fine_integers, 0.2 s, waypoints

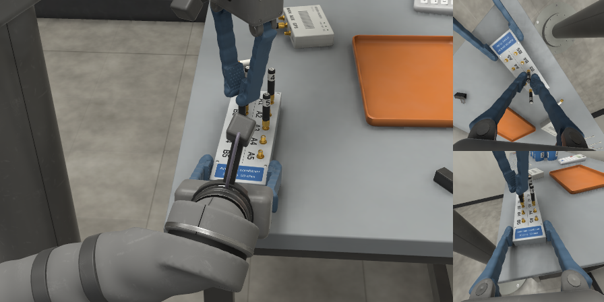R 404 -22 24, -28 86 -42, 95 31 0, 69. L 366 64 84, 0 0 -100, -90 44 0, 8. Camera 694 -627 604, -35 69 -63, 90 45 -1
40383,-2193,2377,-12349,-16986,-7842,6892,36619,6406,8450,16643,-26620,-36,824

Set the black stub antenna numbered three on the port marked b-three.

40375,-2194,2372,-12326,-16998,-7840,5907,36708,6361,8352,7870,-30400,-45,38
